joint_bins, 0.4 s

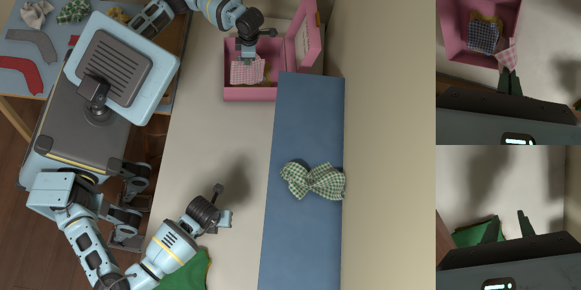R joints 137 54 -95 110 98 -80 -34, 517 -227 993, 20 17 -96, 98 0 21, 39. L joints 146 54 -101 88 104 -101 40, 538 362 1051, 1 1 -100, 11 -99 -1, 3. Torso joints 366. Base. Camera 578 -639 2399, -7 43 -90, 99 13 -1

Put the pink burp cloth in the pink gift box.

129 128 128 128 128 128 128 90 131 146 123 99 117 121 83 11 127 128 128 128
